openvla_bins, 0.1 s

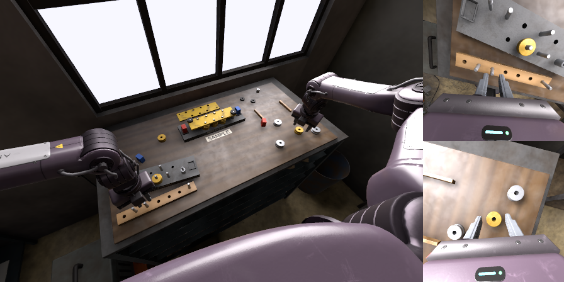R 437 -73 823, 24 39 89, 72 55 -43, 52. L -228 200 570, 0 61 79, 81 -46 36, 23. Base. Camera 660, 0 -61 -79

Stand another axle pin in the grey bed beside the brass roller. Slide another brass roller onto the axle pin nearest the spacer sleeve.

128 133 134 128 128 128 121 126 132 134 128 128 128 54 128 128 128
